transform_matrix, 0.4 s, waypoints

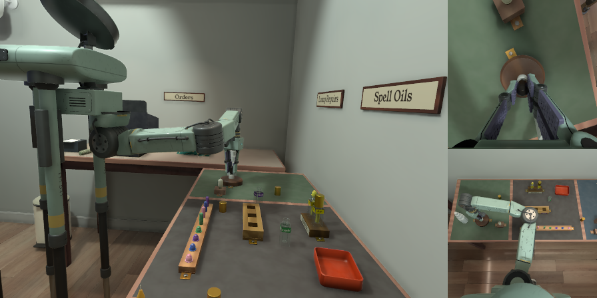R 651 288 70, 0 0 -100, -90 44 0, 18. Base. Camera 681 -925 372, -6 98 -17, 100 7 4
matrix: -0.437 -0.899 0.004 0.651 -0.899 0.437 -0.002 0.288 0.000 -0.005 -1.000 0.070; gripper: 0.018
base: 0.000 0.000 0.000

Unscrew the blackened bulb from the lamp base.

matrix: -0.860 -0.510 0.005 0.650 -0.510 0.860 0.000 0.288 -0.005 -0.003 -1.000 0.071; gripper: 0.033
